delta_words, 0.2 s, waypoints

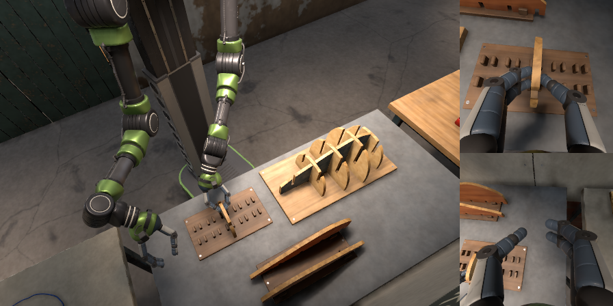R -271 789 178, 42 71 -57, -81 0 -59, 29, tips 0 -24 146, 12 22 147, -12 22 147. L -134 951 390, 31 71 -64, -90 0 -44, 9, tips 0 12 147, 12 -14 147, -12 -14 147. Base. Camera 1044, -9 83 56, 99 11 0

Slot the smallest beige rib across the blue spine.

R near 1 open 1t500500500i500500500m500500500 L down 1 tipaway 0 close 9t500479488i500516493m500517493 B500500500
